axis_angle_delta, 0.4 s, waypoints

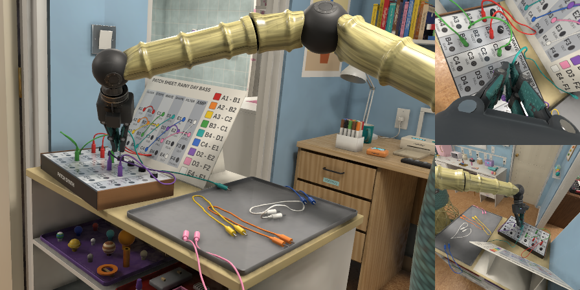R 951 77 945, 41 -35 -84, -66 -75 0, 5. Base. Camera -20 678 1217, 69 -68 -23, -69 -72 8

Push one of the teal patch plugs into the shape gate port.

position: 0.0 0.0 -2.6; rotation: 0.76 0.65 -0.03 0.7; gripper: 0.0
base: 0.0 0.0 0.0
